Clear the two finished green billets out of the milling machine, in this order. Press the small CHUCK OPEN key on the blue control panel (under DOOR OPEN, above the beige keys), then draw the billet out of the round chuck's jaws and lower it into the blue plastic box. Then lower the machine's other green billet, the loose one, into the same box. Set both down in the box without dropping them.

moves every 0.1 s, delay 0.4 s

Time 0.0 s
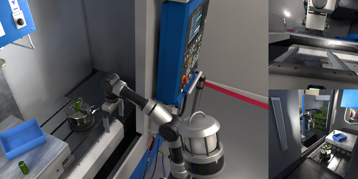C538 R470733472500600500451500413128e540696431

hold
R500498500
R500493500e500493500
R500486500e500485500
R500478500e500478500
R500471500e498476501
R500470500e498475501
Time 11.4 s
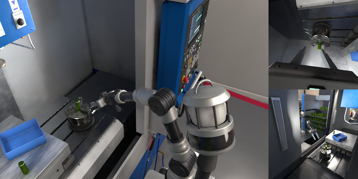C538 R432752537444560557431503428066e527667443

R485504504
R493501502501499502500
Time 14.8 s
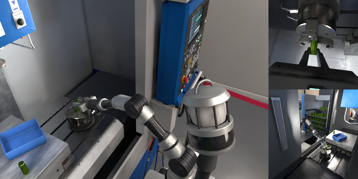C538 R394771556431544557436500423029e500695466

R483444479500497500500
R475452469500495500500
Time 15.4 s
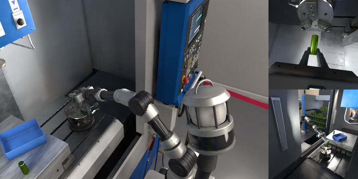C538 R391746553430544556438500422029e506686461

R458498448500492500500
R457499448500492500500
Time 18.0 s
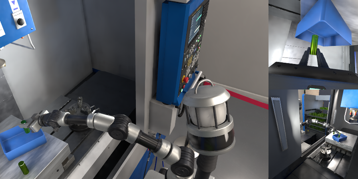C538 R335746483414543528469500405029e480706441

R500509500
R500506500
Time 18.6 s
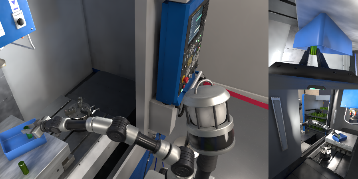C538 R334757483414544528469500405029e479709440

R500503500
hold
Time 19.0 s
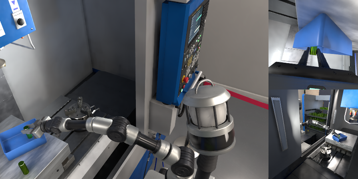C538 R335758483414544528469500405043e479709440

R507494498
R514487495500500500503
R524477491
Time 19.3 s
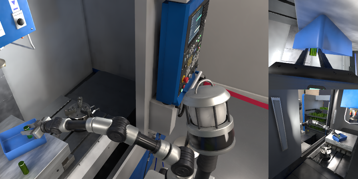C538 R335758483414543528469500405044e478709440

R531472487
R536471479500498500500
R538474468500496500507
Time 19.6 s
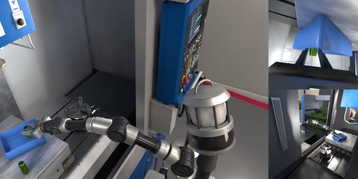C538 R335758483414544528469500405044e479708440

R536483457500494500500
R532492448500493500505
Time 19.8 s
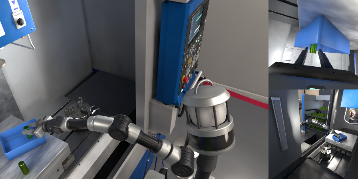C538 R339754482414543528469500405047e482702438

R528499443500491500500
R526502441500491500505
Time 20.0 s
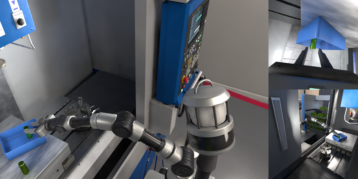C538 R345749479414543527470500405047e487694436

R526503441500490500500
R526503440500490501505
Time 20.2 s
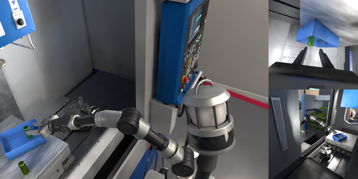C538 R351745472413543525473500404054e493686433

R526503441500490501500
R525503441500491501503
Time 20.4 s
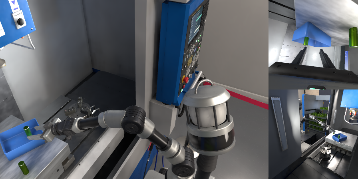C538 R356744463412542520477500403059e498681429

R521504446500491501500
R515505453500492500500
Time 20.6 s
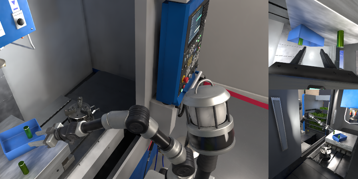C538 R361745452411542515483500401064e503677426

R505506467
R496506479500497500500
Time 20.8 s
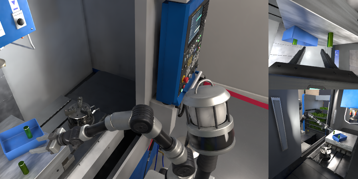C538 R366745442409541510489500401069e507674424

R494506490
R496503497500499500500
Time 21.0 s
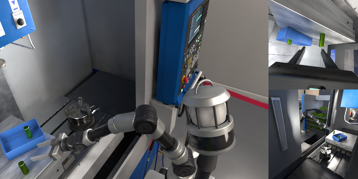C538 R370746432409540505494500400072e510672421

hold
hold
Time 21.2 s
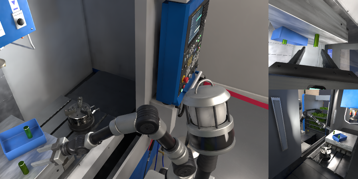C538 R372747426409541502498500400072e511671420

hold
R491504500500500500497
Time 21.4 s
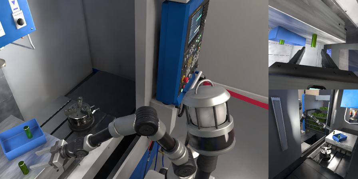C538 R370748423409541501499500400072e510672419

R480508500500500500489
R469513500
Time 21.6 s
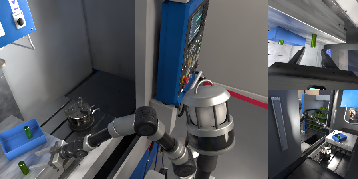C538 R370748423409541501499500400072e510672419

R463515500500501500492
R461515501
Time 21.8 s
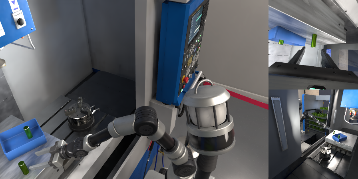C538 R370748423409541501499500400072e510672419

R463516501500500500495
R469513501
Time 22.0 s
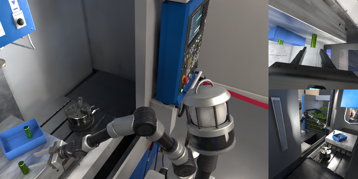C538 R368749423409541501499500400061e507674419

R477510501
R486505500
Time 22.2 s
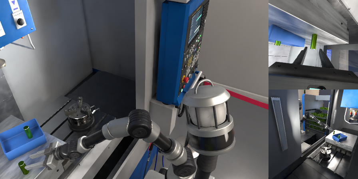C538 R361752423409541501499500400053e502678419

hold
R498501500
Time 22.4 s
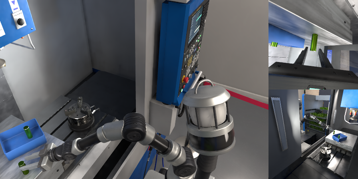C538 R354754423409541501499500400048e496682419

R500500500500500501460
R500500500500500500460
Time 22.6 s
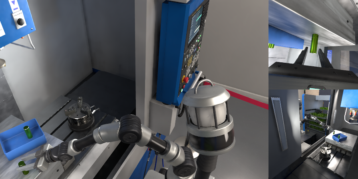C538 R350756423409541501499500400048e492686420

R500500500500500500460
R500500500500500500490
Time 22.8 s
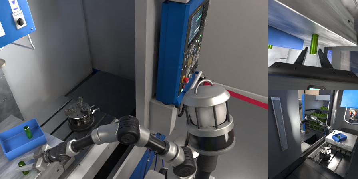C538 R348757423409541501499500400048e491687420

R500500500500500500490
R500500500500500500490
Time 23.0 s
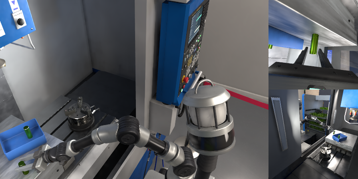C538 R348757423409541501499500400042e491687420

hold
hold
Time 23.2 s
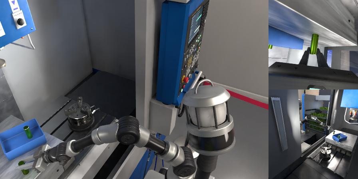C538 R348757423409541501499500400029e491687420

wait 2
R500490500
R500478500
R499460503500501501500
R497450508
R491449522500503500500
R485454537500506500500
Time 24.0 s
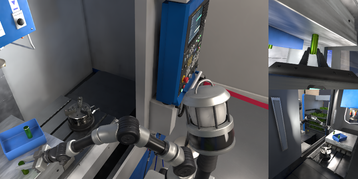C538 R348757423409541501499500400029e491687420

R480469551500508500500
R476483560500509501500
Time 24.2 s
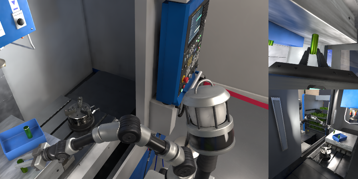C538 R348751423409541501499500400029e493685420

R475493565500509501500
R474497565500510501500
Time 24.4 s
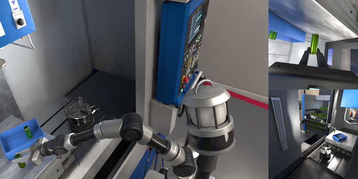C538 R347742426409541502497500400029e495684422

R477499560500509501500
R479500553500508501500
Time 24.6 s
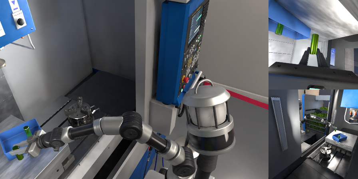C538 R344735434409541506493500400029e494685424

R484500542500507501500
R489499530
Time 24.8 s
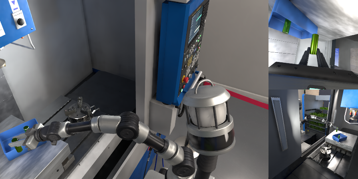C538 R339734445409541511488500401029e490689428

R494499515
R498499507501501500500
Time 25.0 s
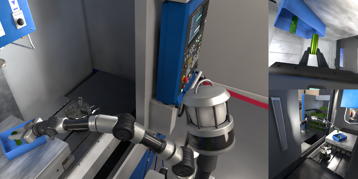C538 R335734456410541516482500402029e485696431

hold
R500499500
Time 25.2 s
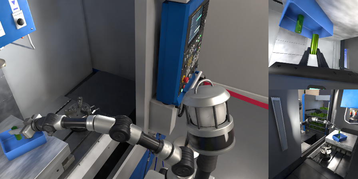C538 R331734464411541520478500403029e481702434

hold
hold
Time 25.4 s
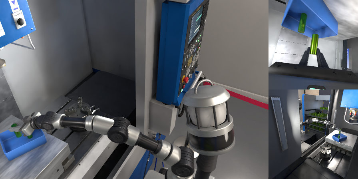C538 R330734468411540522476500403029e480705435

R500508500
R500518500
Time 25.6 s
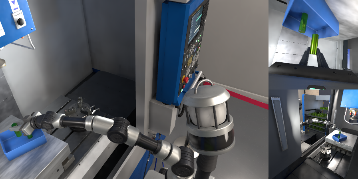C538 R330734468411540522476500403029e479706435

R500532500
R500539500
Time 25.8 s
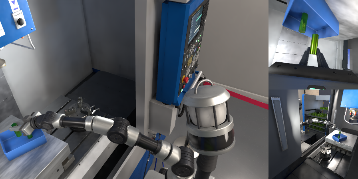C538 R330734468411540522476500403029e479706435

R501542500
R500539500
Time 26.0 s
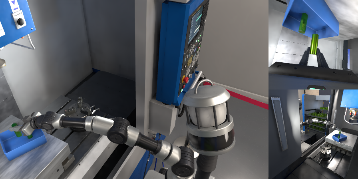C538 R330735468411540522476500403029e479706435

R500530500
R500521500
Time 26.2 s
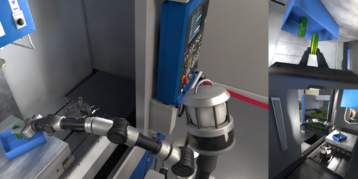C538 R330741468411540522476500403029e479706435

R501513500
R501510500
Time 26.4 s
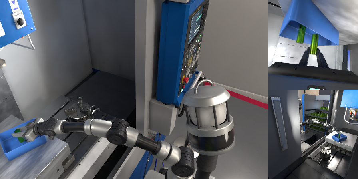C538 R330748468411540522476500403029e478707435

R501507500
hold
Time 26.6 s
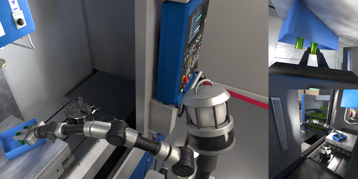C538 R330754468411540522476500403029e478709434

hold
R500504500499500499515
